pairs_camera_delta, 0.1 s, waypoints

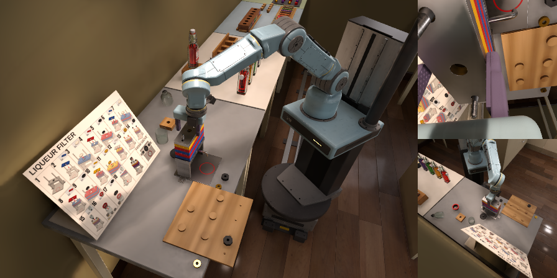R -42 -25 973, -2 72 69, 94 25 -24, 64. Base. Camera 1689, 1 -72 -69

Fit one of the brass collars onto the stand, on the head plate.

position x=+3 y=-1 z=-2 rotation rx=+0.6 ry=+0.2 rz=-0.2 | base forward=+0 left=+0 turn_left=+0.0
